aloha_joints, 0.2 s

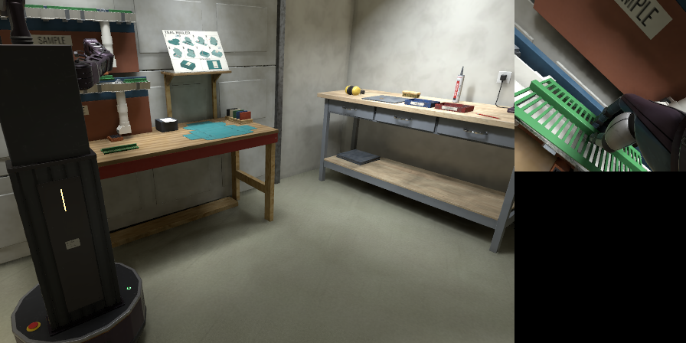R joints 98 36 -77 40 78 -64 4, 700 -325 1126, 9 0 -100, 100 0 9, 3, tips 12 30 104, 19 46 106, 4 46 105, -9 36 47, -18 35 43. Torso joints 673. Base. Camera -1421 98 1301, 74 -57 -36, -61 -80 1
[1.712, 0.627, -1.350, 0.691, 1.363, -1.119, 0.062, 0.03, 0.012, 0.030, 0.104, 0.019, 0.046, 0.106, 0.004, 0.046, 0.105, -0.009, 0.036, 0.047, -0.018, 0.035, 0.043, 0.673, 0.000, 0.000, 0.000]

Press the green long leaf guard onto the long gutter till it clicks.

[1.690, 0.635, -1.345, 0.708, 1.356, -1.088, 0.085, 0.00, 0.013, 0.048, 0.097, 0.017, 0.035, 0.102, 0.005, 0.038, 0.101, -0.009, 0.036, 0.047, -0.018, 0.035, 0.043, 0.673, 0.000, 0.000, 0.000]
